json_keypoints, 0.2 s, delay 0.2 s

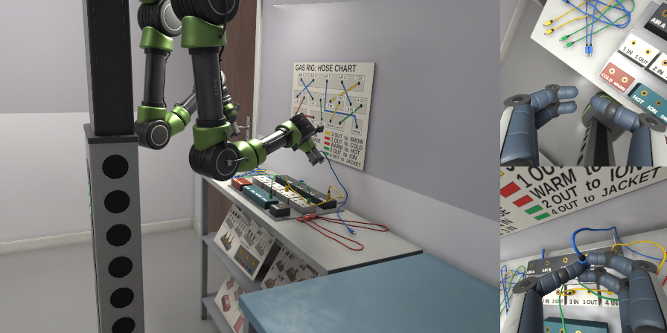R 580 21 1023, 65 22 -72, 0 -96 -30, 0, tips 0 -7 129, 12 12 131, -12 -2 127. L 358 339 1060, 11 33 -94, 48 -84 -24, 16, tips 0 17 129, 12 -16 131, -12 -16 130. Base. Camera -215 -1118 1334, 41 88 -24, 91 -42 3
{"right": {"points": [501.9, -5.5, 1109.5, 580.4, 30.8, 1025.6, 580.3, 11.7, 1019.7], "thumb": [0.0, -7.4, 128.9], "index": [11.5, 12.1, 131.5], "middle": [-11.5, -1.7, 127.1]}, "left": {"points": [344.7, 299.9, 1172.8, 366.2, 324.1, 1055.8, 348.9, 354.3, 1064.4], "thumb": [0.0, 17.1, 129.3], "index": [11.5, -15.8, 130.5], "middle": [-11.5, -15.9, 130.5]}, "base": [0.0, 0.0, 0.000]}

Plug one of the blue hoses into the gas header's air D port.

{"right": {"points": [500.0, 26.5, 1024.4, 581.0, 58.4, 941.3, 581.5, 38.7, 936.7], "thumb": [0.0, 6.8, 120.1], "index": [11.5, -10.4, 113.4], "middle": [-11.5, -8.3, 122.0]}, "left": {"points": [344.9, 299.9, 1172.7, 366.3, 324.1, 1055.8, 349.1, 354.2, 1064.3], "thumb": [0.0, 17.0, 129.4], "index": [11.5, -16.6, 130.3], "middle": [-11.5, -15.8, 130.5]}, "base": [0.0, -0.1, 0.000]}
